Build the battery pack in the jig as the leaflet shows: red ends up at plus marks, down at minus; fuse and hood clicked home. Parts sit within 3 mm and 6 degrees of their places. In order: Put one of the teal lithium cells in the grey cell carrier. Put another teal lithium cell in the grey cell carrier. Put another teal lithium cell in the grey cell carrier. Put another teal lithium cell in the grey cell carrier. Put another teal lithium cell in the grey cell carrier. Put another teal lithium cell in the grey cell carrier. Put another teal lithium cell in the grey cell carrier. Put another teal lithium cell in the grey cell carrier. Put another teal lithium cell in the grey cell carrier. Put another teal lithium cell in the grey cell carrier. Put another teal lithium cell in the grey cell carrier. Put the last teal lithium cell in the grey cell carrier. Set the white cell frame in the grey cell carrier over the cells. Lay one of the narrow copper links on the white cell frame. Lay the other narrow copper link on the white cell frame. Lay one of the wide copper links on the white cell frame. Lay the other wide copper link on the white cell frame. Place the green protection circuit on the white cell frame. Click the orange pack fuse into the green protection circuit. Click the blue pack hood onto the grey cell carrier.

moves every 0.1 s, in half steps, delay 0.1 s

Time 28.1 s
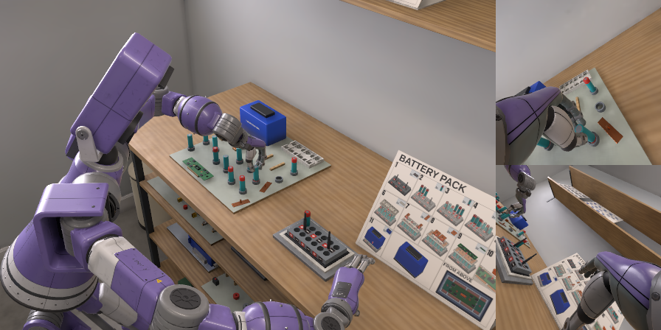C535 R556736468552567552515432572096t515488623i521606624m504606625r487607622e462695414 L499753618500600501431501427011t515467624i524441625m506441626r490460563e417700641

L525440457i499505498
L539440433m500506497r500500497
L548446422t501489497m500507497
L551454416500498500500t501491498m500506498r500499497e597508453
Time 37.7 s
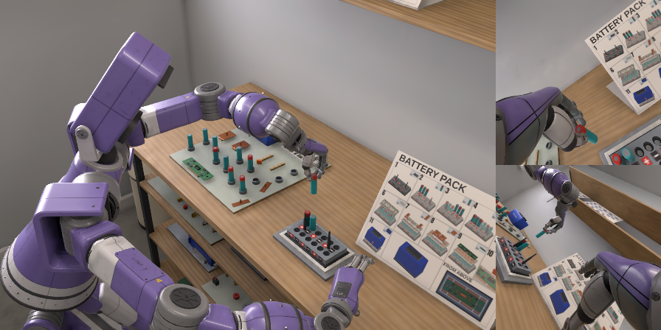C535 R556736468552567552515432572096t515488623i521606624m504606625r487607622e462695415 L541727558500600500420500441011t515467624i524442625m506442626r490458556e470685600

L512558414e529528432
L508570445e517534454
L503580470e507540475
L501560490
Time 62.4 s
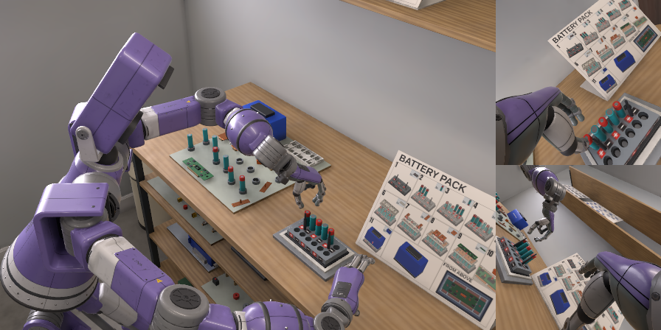C535 R556736468552567552515432572096t515488623i521606624m504606625r487607622e462695415 L533741558503600500406503466030t515475624i524431626m507430626r490460566e462691613

L434498592500496502500
L435498588500496504500e424492573
L433500588500496504500e417490570
L435500586500496502500e414492562
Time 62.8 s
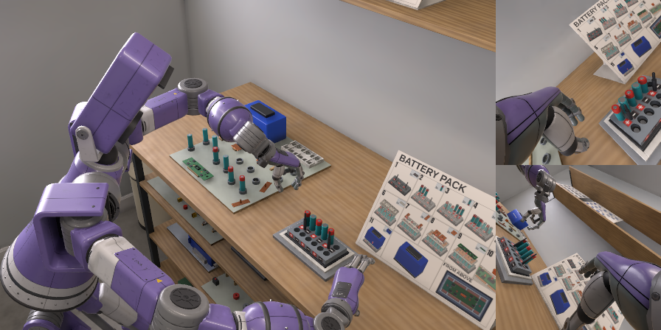C535 R556736468552567552515432572096t515488623i521606624m504606625r487607622e462695415 L520741574503600501407503463030t515475624i524431626m507430626r490460566e450691626

L432502590500496502500
L433496588498496502500
L435498588498496502500
L435500588500496502500
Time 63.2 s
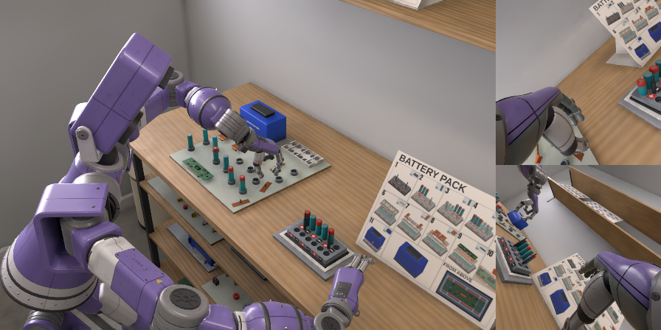C535 R556736468552567552515432572096t515488623i521606624m504606625r487607622e462695414 L506741592502600500408502461030t515475624i524431626m507430626r490460566e430690638

L434502590500496502500
L435502586500496502500
L435502586500496502500
L435504588500496502500
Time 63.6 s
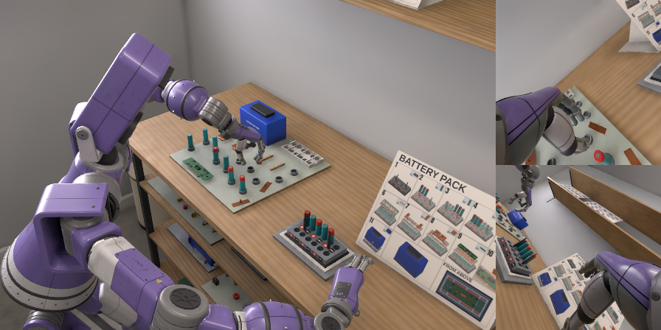C535 R556736468552567552515432572096t515488623i521606624m504606625r487607622e462695414 L491741612501600500409501458030t515475624i524431626m507430626r490460566e402690644

L434510590500496502500
L437514584500496500500
L444522573e420500485
L455532561e438504485
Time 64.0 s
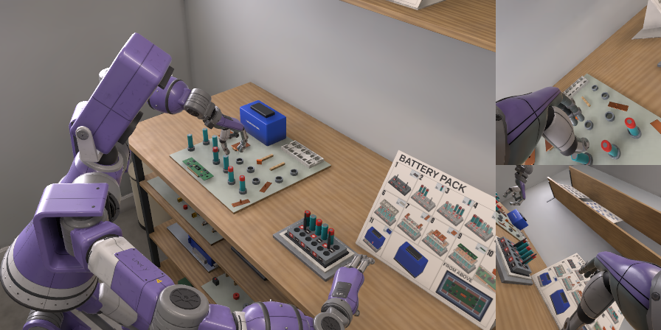C535 R556736468552567552515432572096t515488623i521606624m504606625r487607622e462695414 L479743628501600500410501456030t515475624i524431626m507430626r490460566e385688643

Re502496502 L474532535
L488532515e490502497
hold
L502510500
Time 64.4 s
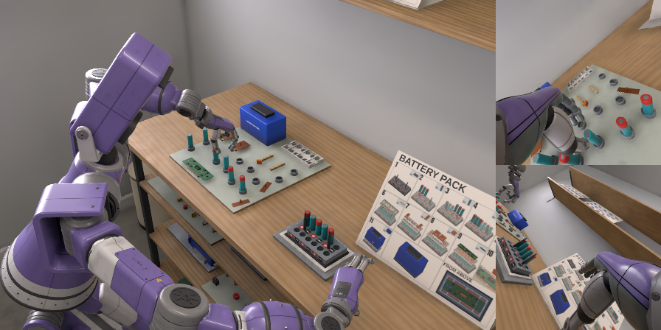C535 R556736468553567552515432572096t515488623i521606624m504606625r487607622e462695415 L472749637501600500410501456030t515475624i524431626m507430626r490460566e377688641

R500498500
hold
L500504500t500497500i499505500m499504500
L500518498500500502500t500495500i499507500m499506500
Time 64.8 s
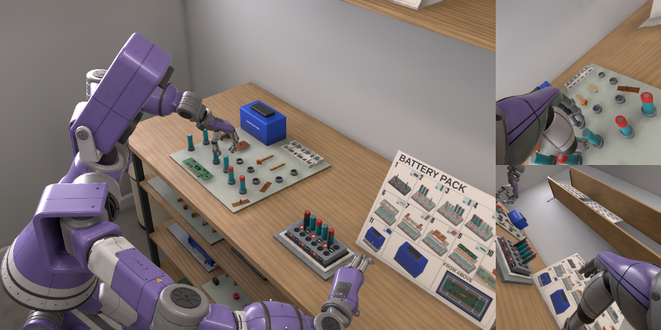C535 R556736468552567552515432572096t515488623i521606624m504606625r487607622e462695415 L473750637501600500410501456030t515475624i524431626m507430626r490460566e377689641

L502532498t500495500i500507499m500506499
L502530498t500495500i500507499m500506499
L502520498t500496500i500506500m500506500
Lt500495500i500505500
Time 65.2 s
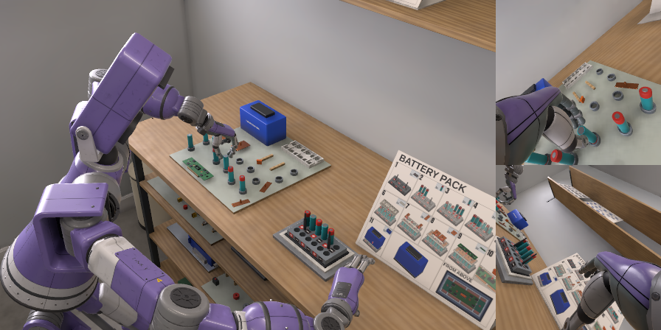C535 R556736468552567552516432572096t515488623i521606624m504606625r487607622e462695415 L473755636500600500410500456017t515470625i524439625m506437625r490460566e379689641

Lt500500499i500499500m500505500
L500500500500498500500t500496499i500503499m500501499
Lt501491497i499505498m500503498r500500498
Lt501489497i499506498m500503498r500500497
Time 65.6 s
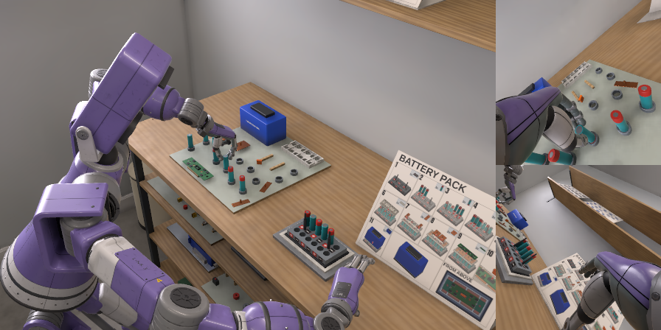C535 R556736468552567552515432572096t515488623i521606624m504606625r487607622e462695415 L473756636500600500411500455013t515469624i524442626m506441625r490460566e379689641

L500498500m500504498r500500497
L500480500r500500497
L502460498r500500497
L509436487r500500497
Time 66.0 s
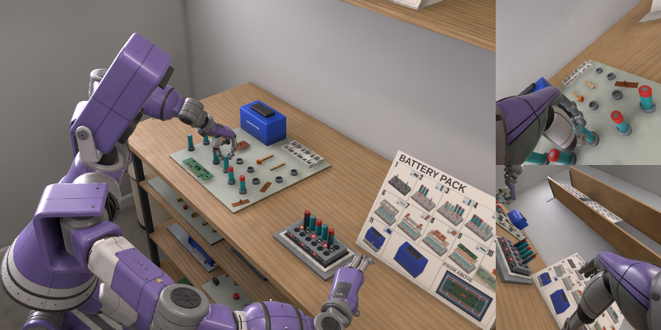C535 R556736468552567552515432572096t515488623i521606624m504606625r487607622e462695415 L473753636500600500411500455011t515468624i524442625m506441625r490460562e379689641

L521424471
L540430447500498500500r500499497
L556450427500494500500t501489497i499506498m500505498
L569466412500490500500t501488497r500499498
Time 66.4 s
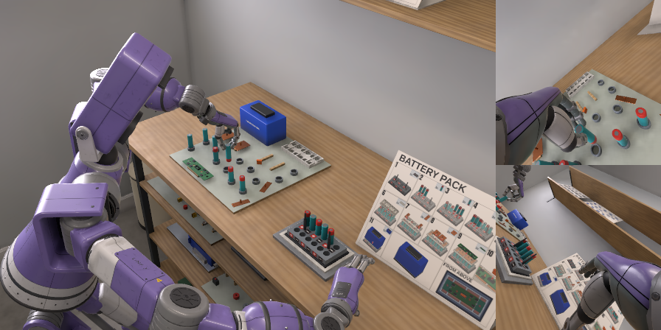C535 R556736468552567552515432572096t515488623i521606624m504606625r487607622e462695415 L479739629500600500411500454011t515468624i524442625m506441625r490459558e388688643

L570480410500490500500i498507498r500499498
L568486408500490500500m499506498
L568488410500490500500r500499499e635494481
L568488408500490500500
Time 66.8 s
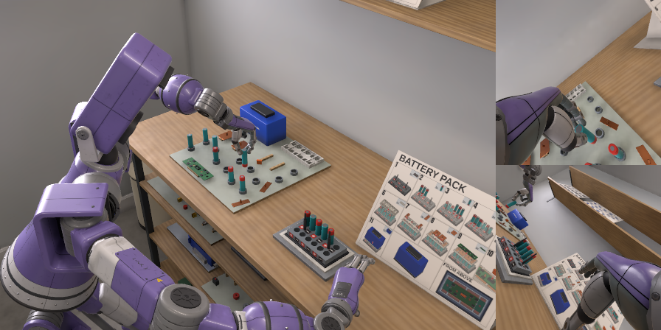C535 R556736468552568552516432572096t515488623i521606624m504606625r487607622e462695415 L491735612500600500414500448011t515467624i524442626m506441625r490458556e408689644

L572486407500490500500
L568488408500490500500
L570488406500490500500
L570486408500490500500e611490427
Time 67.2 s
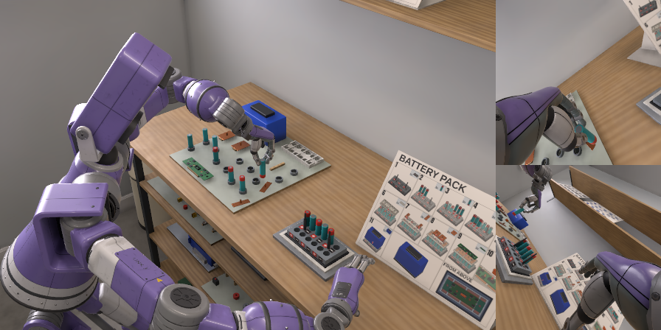C535 R556736468552568552516432572096t515488623i521606624m504606625r487607622e462695415 L508732591500600500419500441011t515467624i524442626m506442625r490458556e441688632

L568488408500490500500e600486420
L568486408502490498500
L570486406502490498500
L568488410500490498500
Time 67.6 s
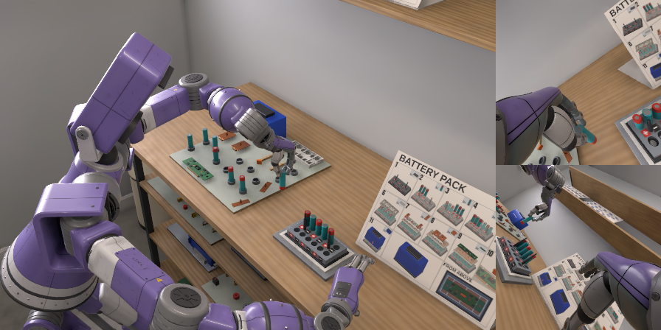C535 R556736468552567552515432572096t515488623i521606624m504606625r487607622e462695415 L522730571499600500424500435011t515467624i524442626m506442625r490458556e461685614

L568488410500490498500e565490396
L570488408500490498500e558488389
L570486408500490498500e549488382
L568490408500490498500e538492375
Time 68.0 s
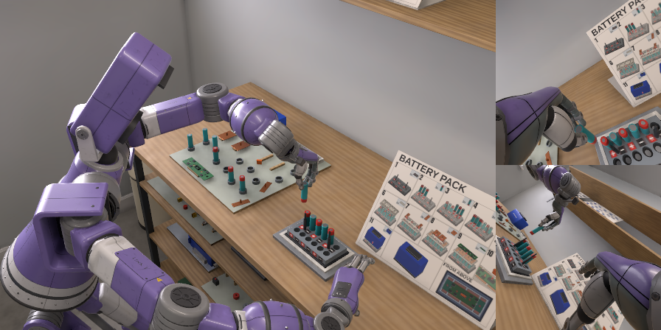C535 R556736468552567552515432572096t515488623i521606624m504606625r487607622e462695415 L535728555499600500428500430011t515467624i524442626m506442625r490458556e471684597

L568498410500490498500e527498368
L563528416e518512371
L553558432
L535574456
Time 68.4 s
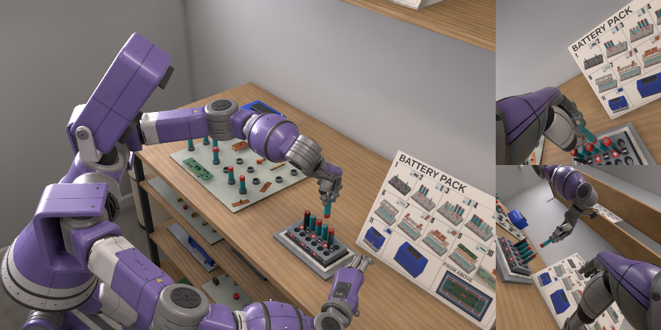C535 R556737468552567552516432572096t515488623i521606624m504606625r487607622e462695415 L550730534499600500433499425011t515467624i524442626m506442625r490458556e478685564

L518580480
L508564495
L504542500500498498500
L502522502500498498500
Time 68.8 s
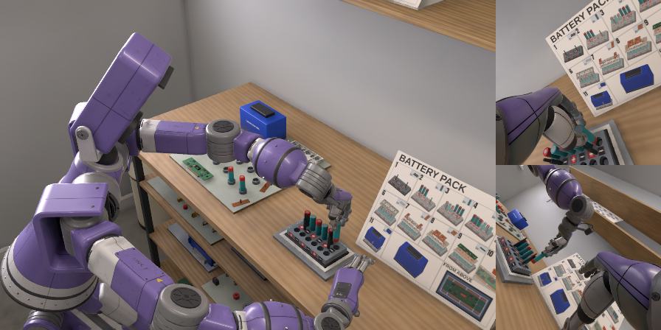C535 R556737468552567552516432572096t515488623i521606624m504606625r487607622e462695415 L553743530499600500433500426011t515467624i524442626m506442625r490458556e477692558

hold
hold
hold
hold
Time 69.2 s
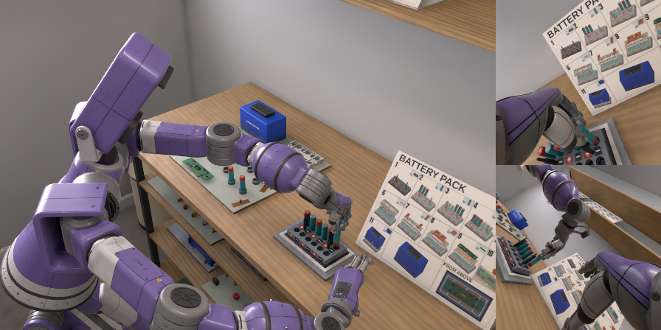C535 R556736468552567552515432572096t515488623i521606624m504606625r487607622e462695415 L554746530500600500434500425011t515467624i524442626m506442625r490458556e477693558

L500504498500500498500
L500508498
L500516500500500498500
L500520500
L500524500
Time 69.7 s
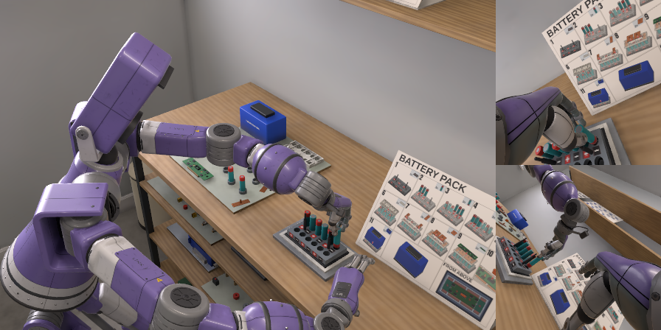C535 R556736468552567552515432572096t515488623i521606624m504606625r487607622e462695415 L554748530501600500434501425011t515467624i524442626m506442625r490458556e477695559

L500522500
L500516500
hold
hold
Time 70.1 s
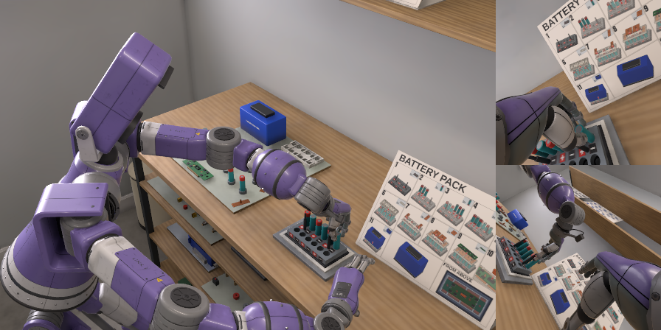C535 R556736468552567552515432572096t515488623i521606624m504606625r487607622e462695415 L554752530501600500434501425011t515467624i524442626m506442625r490458556e477697558

hold
L500502500t500494499i499504499m500503499
Lt500499500i500501500m500501500
L500502500t500501500i500499500m500499500
Lt500501500i500498500m500498500
